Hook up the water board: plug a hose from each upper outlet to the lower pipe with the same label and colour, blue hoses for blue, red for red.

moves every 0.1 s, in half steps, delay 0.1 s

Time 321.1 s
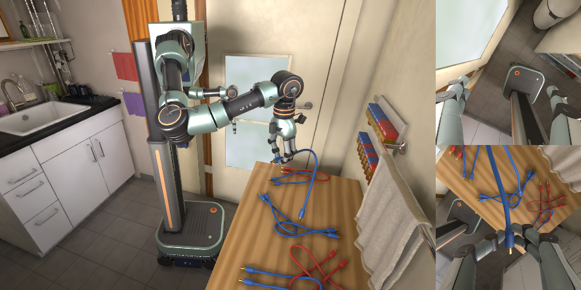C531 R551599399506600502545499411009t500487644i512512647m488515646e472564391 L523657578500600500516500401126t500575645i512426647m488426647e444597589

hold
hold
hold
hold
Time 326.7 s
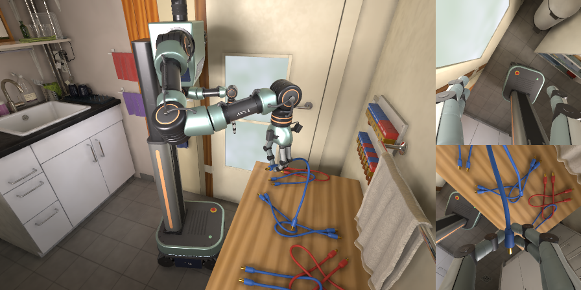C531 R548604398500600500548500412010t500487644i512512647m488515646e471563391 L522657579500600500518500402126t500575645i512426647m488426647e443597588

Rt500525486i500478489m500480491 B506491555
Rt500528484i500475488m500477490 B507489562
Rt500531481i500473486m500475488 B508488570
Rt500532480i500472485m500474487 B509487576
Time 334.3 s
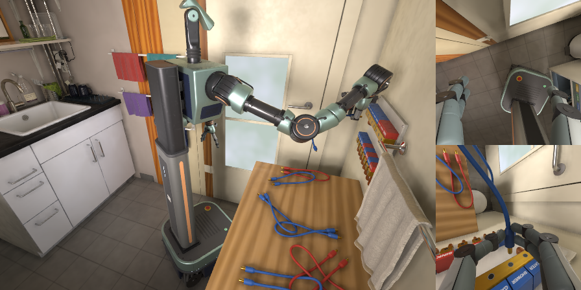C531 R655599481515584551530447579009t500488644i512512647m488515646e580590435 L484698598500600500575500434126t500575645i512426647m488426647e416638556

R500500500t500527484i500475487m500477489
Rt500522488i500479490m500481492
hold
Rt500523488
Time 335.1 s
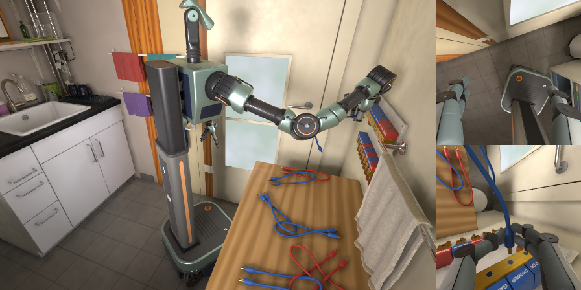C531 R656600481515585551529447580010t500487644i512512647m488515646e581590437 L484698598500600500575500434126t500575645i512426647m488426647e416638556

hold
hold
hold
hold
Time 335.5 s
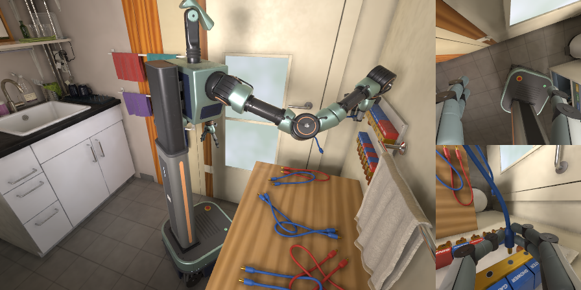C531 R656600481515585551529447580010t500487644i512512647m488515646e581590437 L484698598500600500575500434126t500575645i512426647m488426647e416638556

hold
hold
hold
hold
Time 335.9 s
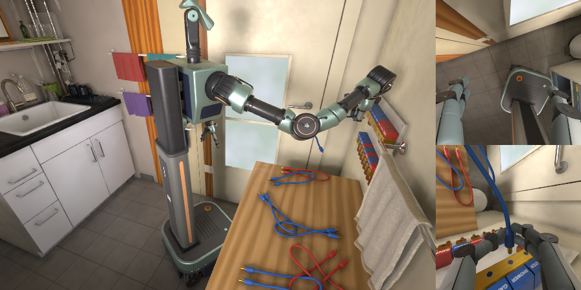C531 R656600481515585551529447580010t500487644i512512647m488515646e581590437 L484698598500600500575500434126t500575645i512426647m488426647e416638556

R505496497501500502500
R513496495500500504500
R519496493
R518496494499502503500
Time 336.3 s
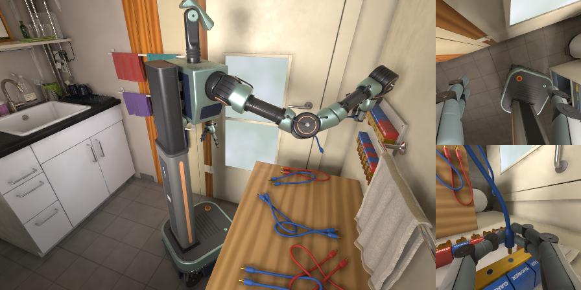C531 R658599480514585551530447579010t500487644i512512647m488515646e582589439 L484698598500600500575500434126t500575645i512426647m488426647e416638556

R516496495
R513496495
R511496496
R511498496501502497500
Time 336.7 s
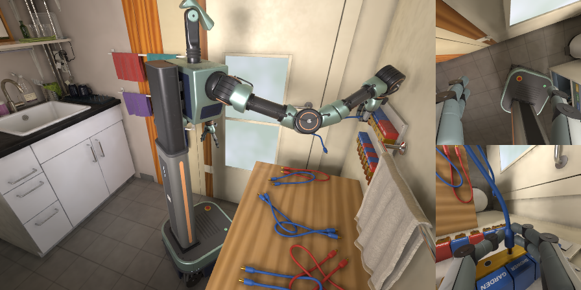C531 R662599479513585551531448579010t500487644i512512647m488515646e585586444 L484698598500600500575500434126t500575645i512426647m488426647e416638556

R516498493500502496500
R523498488500504496500t500526485i500477488m500478490
R524498490498504497500t500529482i500474486m500476488
R526498489t500532479i500472484m500473486
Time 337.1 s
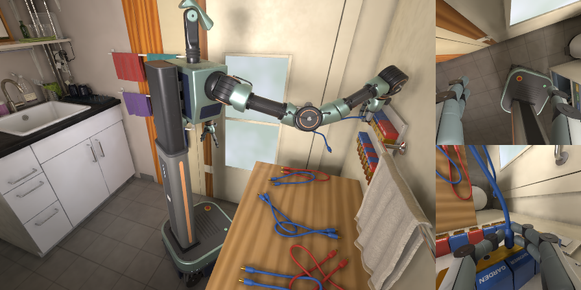C531 R665599478514585551531447579009t500487644i512512647m488515646e586585446 L484698598500600500575500434126t500575645i512426647m488426647e416638556

R526500489500502496500m500474487
R528500488
R528500488500504496500
R526500489
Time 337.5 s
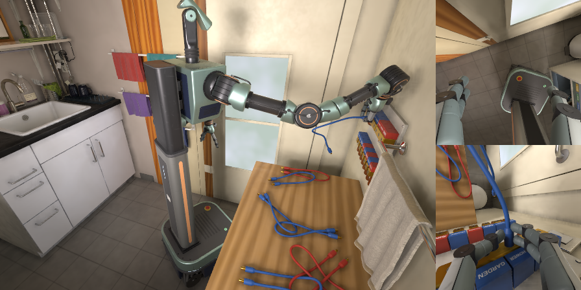C531 R666599478515585551531447579009t500487644i512512646m488514646e586584447 L483698598501600500575500434126t500575645i512426647m488426647e416638556

R516500493501502497500
R505498497502502499500
R497498499501500502500
R491498501502500503500
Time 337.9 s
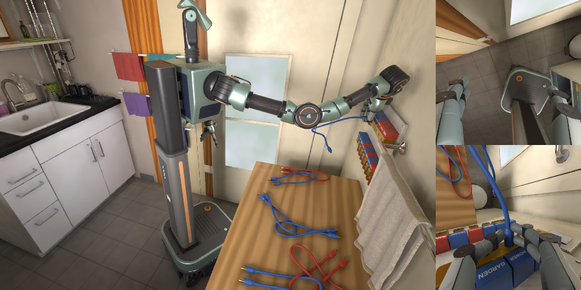C531 R665599478515585551531447579009t500487644i512512646m488514646e586584446 L484698598500600500575500434126t500575645i512426647m488426647e416638556

R491496501
R491496501500500500500
hold
hold
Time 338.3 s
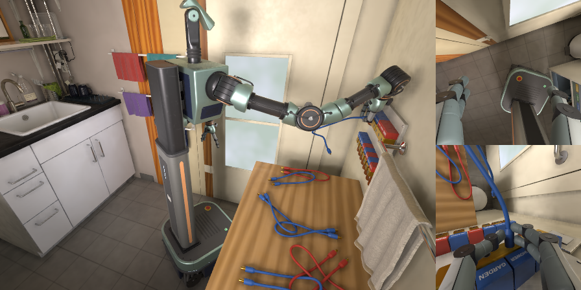C531 R665599478514585551531447579009t500487644i512512646m488515646e586585445 L485698598500600500575500434126t500575645i512426647m488426647e417638556

hold
hold
hold
hold
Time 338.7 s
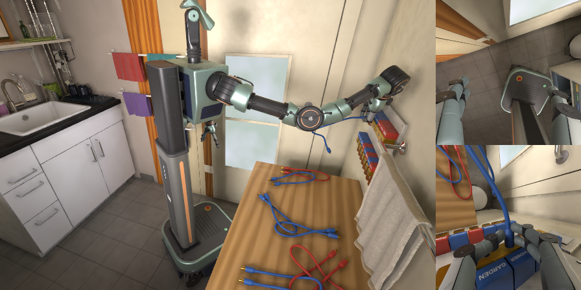C531 R665599478514585551531447579009t500487644i512512646m488515646e586585445 L484698598500600500575500434126t500575645i512426647m488426647e416638556

hold
hold
hold
hold
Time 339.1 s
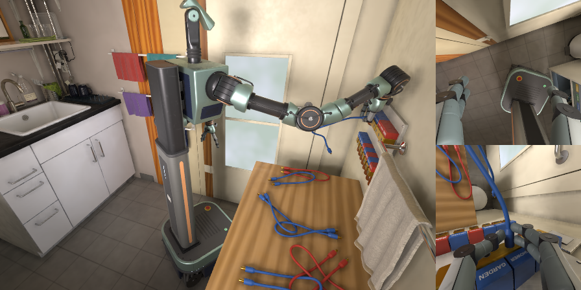C531 R665599478514585551531447579009t500487644i512512646m488515646e585585445 L484698598500600500575500434126t500575645i512426647m488426647e416638556

hold
hold
hold
hold
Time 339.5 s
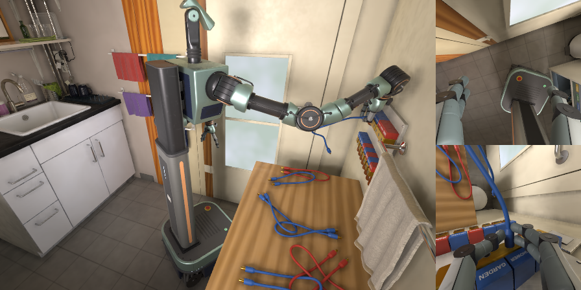C531 R665599478514585551531447579009t500487644i512512646m488515646e585585445 L484698598500600500575500434126t500575645i512426647m488426647e416638556

hold
hold
hold
hold
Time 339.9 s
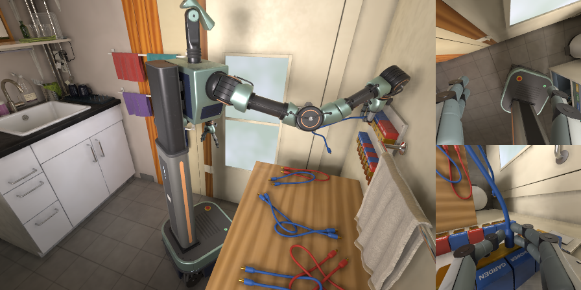C531 R665599478514585551531447579009t500487644i512512646m488515646e585585445 L484698598500600500575500434126t500575645i512426647m488426647e416638556

hold
hold
R494496501t500531481i500473485
R497496499t500522488i500481491m500482492
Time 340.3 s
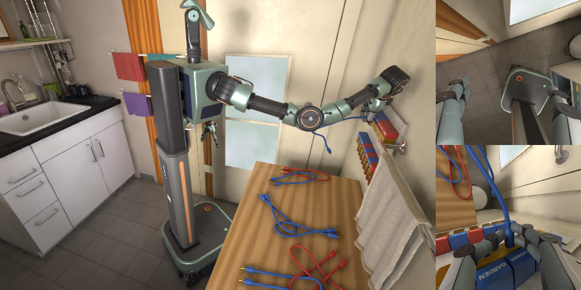C531 R665599478514585551531447579009t500487644i512512646m488515646e586585445 L484698598500600500575500434126t500575645i512426647m488426647e416638556

Rt500502498i500500498m500498498
Rt500488502i500512500m500509501
Rt500485502i500514500m500511501
Rt500485502i500514501m500511501
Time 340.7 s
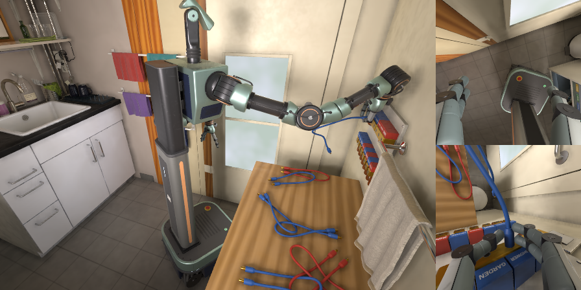C531 R665599478513585551531447579025t500479645i512520646m488521646e586584445 L484698598500600500575500434126t500575645i512426647m488426647e416638556

R497494499t500493500i500507500m500506500
R496490498t500499500i500502500m500502500
R492484495
R489478490m500499500
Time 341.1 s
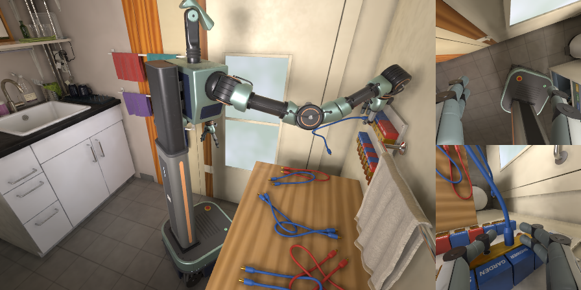C531 R665598477513585551531447579037t500472645i512526647m488527647e586584446 L484698598500600500575500434126t500575645i512426647m488426647e416638556

R486470485
R483468480
R475474470496500498500
R465490460491498496500
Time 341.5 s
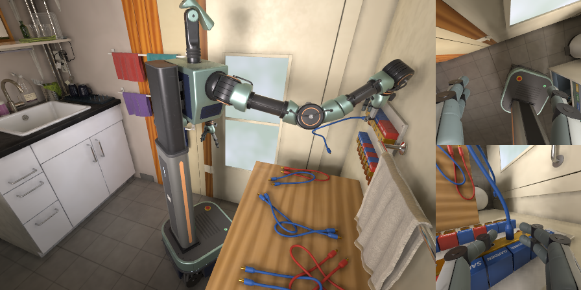C531 R663593474514585551531448579036t500473646i512526647m488526647e586582443 L484698598500600500575500434126t500575645i512426647m488426647e416638556

R453518460484494496500
R443544471482490497500
R437566491484486500500
R433580509486482504500
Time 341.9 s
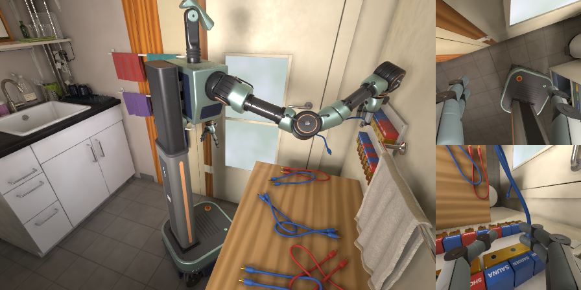C531 R652601467513590541525457587036t500473646i512526647m488526647e577587427 L484698598500600500575500434126t500575645i512426647m488426647e416638556

R434590525493480509500
R441596533502482511500
R451602539513488513500
R462608539521494516500
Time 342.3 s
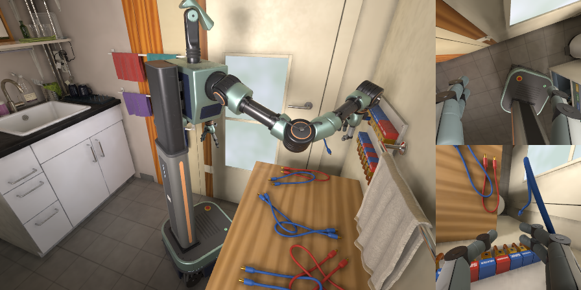C531 R640622473502591542517459589036t500473646i512526647m488526647e569592419 L484698598500600500575500434126t500575645i512426647m488426647e416638556

R478610537530502515500
R490614534536512514500
R499616526540522516500
R506620518542532519500
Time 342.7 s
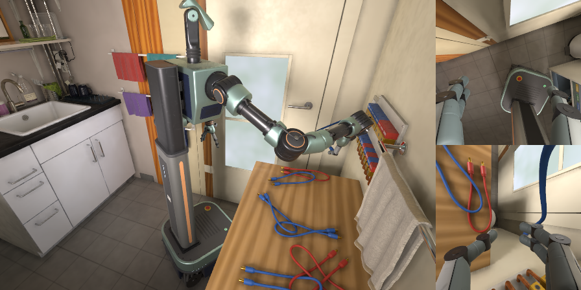C531 R637645481496578562528441576036t500473646i512526647m488526647e563602420 L484698598500600500575500434126t500575645i512426647m488426647e416638556

R504610502542538519500
R498590489538540521500
R495564475540542525500
R493538472541542527500
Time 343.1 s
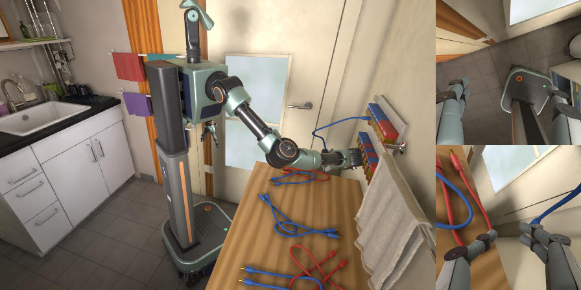C531 R638663480504559580553430549036t500473646i512526647m488526647e559610422 L484698598500600500575500434126t500575645i512426647m488426647e416638556

R495508473540540525500
R497490479543538526500
R502474487545536525500
R502470496545534525500
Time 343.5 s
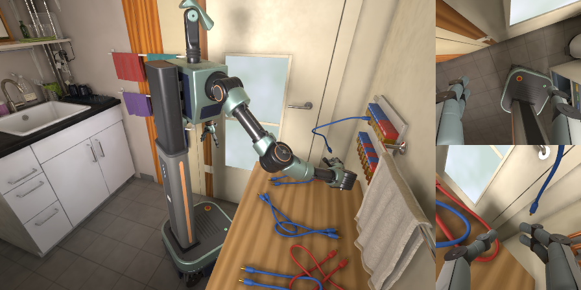C531 R638665475520535591574433510036t500473646i512526647m488526647e553613420 L484698598500600500575500434126t500575645i512426647m488426647e416638556

R502468503541532522500
R502472511536526521500
R504480519528520516500
R507486524521512511500
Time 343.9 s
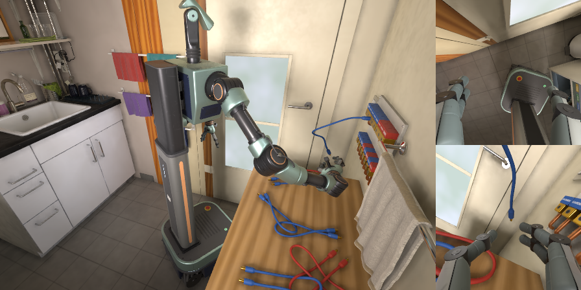C531 R639659476536514592582448476036t500473646i512526647m488526647e548614417 L484698598500600500575500434126t500575645i512426647m488426647e416638556

R504492519
R501494509504502502500
hold
hold
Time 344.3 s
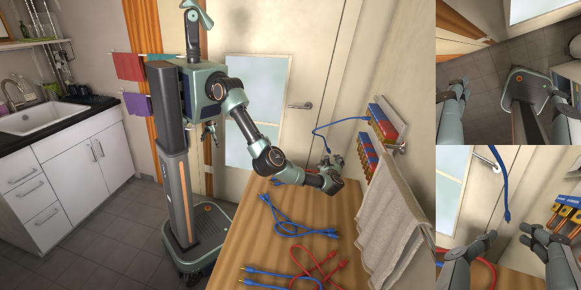C531 R641658479539509592583453469036t500473646i512526647m488526647e547616418 L484698598500600500575500434126t500575645i512426647m488426647e416638556

hold
R498498501
hold
hold
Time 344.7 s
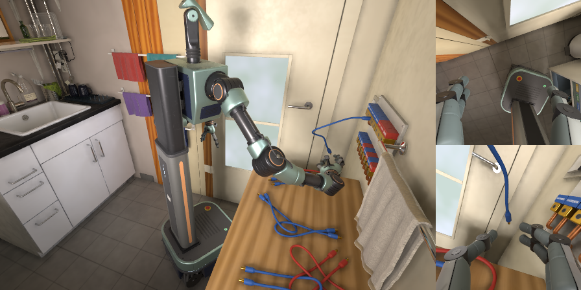C531 R641658479539509592583453469036t500473646i512526647m488526647e547616418 L484698598500600500575500434126t500575645i512426647m488426647e416638556

hold
hold
hold
hold
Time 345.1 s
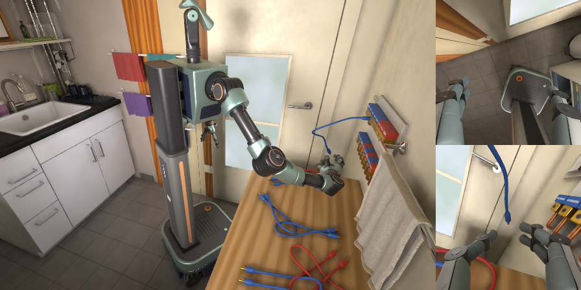C531 R641658479539509592583453469036t500473646i512526647m488526647e547616418 L484698598500600500575500434126t500575645i512426647m488426647e416638556

hold
hold
R504498519
R510500536501500497500
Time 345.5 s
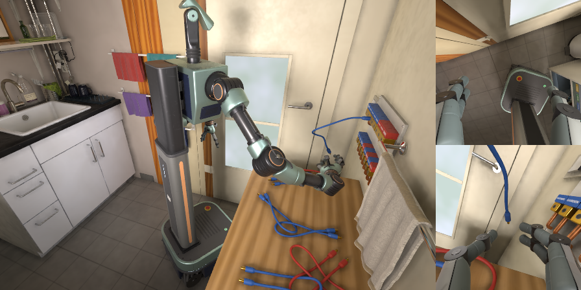C531 R641658479539510592583453470036t500473646i512526647m488526647e547616418 L484698598500600500575500434126t500575645i512426647m488426647e416638556

R513500550
R515502552501498497500
R517502555502498496500
R516502554502498496500
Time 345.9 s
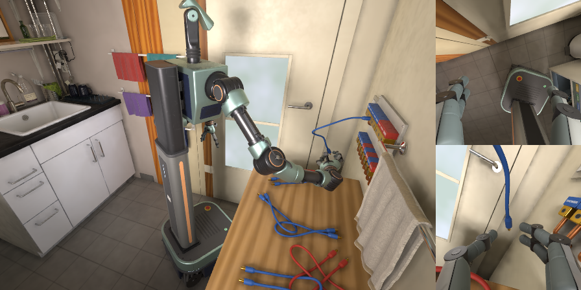C531 R644658489538508592582452470036t500473646i512526647m488526647e549620425 L484698598500600500575500434126t500575645i512426647m488426647e416638556

R515500549501498497500
R514500543
R510500536
R507498528
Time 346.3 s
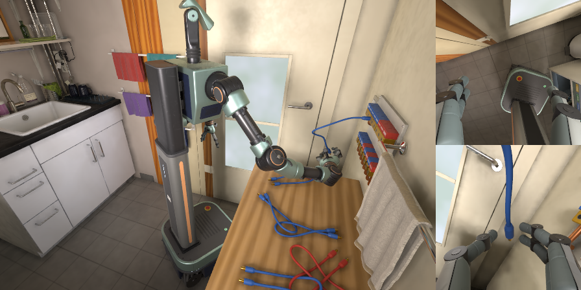C531 R648659500537506593582451470036t500473646i512526647m488526647e553624436 L484698598500600500575500434126t500575645i512426647m488426647e416638556

R505498516
hold
hold
R497496499
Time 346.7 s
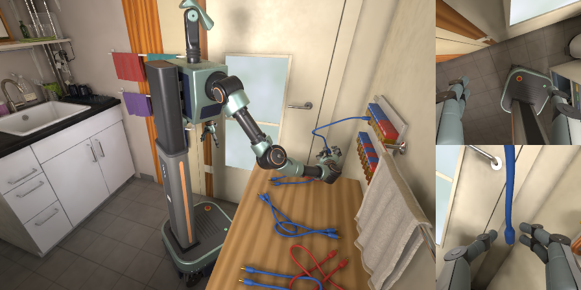C531 R649659502537507592582451470036t500473646i512526647m488526647e554625438 L484698598500600500575500434126t500575645i512426647m488426647e416638556

R497496499501500497500t500504500i500496500m500496500
R497494499t500505500i500495500m500495500
R496492498501498497500t500505500i500495500m500495500
R498494497501498497500t500505500i500495500m500495500
Rt500505500i500495500m500495500
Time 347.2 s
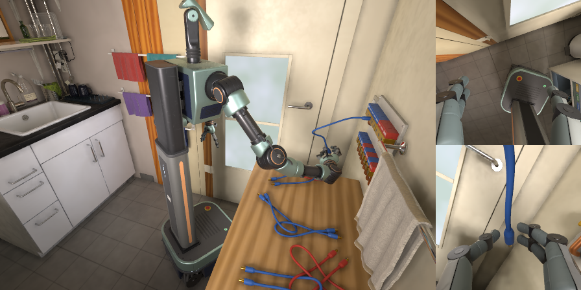C531 R649659502537506593581450471027t500478646i512522647m488521647e554625437 L484698598500600500575500434126t500575645i512426647m488426647e416638556

Rt500505500i500495500m500495500
Rt500505500i500495500m500495500
Rt500505500i500495500m500495500
Rt500505500i500495500m500495500
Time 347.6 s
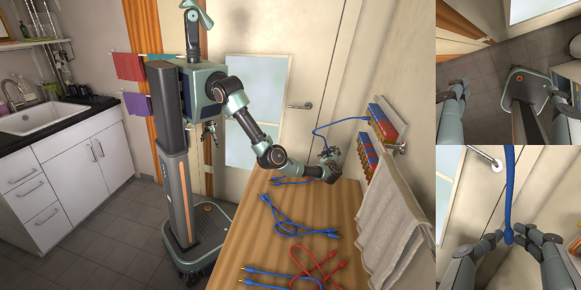C531 R649659502537505593581449471016t500483646i512516647m488516647e555624438 L484698598500600500575500434126t500575645i512426647m488426647e416638556

Rt500500499i500495500m500500499
Rt500507497i500495498m500494498
Rt500521490i500486494m500483493
Rt500533481i500477488m500474488
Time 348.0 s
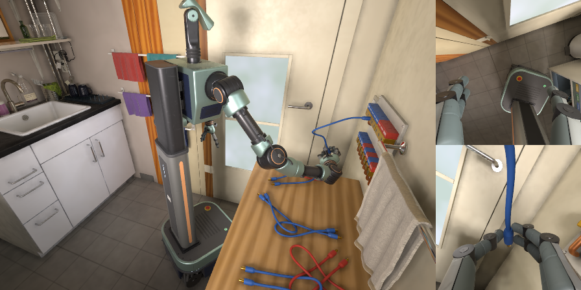C531 R649659502537505593581449471012t500485645i512513647m488515647e555624438 L484698598500600500575500434126t500575645i512426647m488426647e416638556

Rt500535477i500474485m500472485
Ri500473485
Rt500533478m500471485
Rt500533479
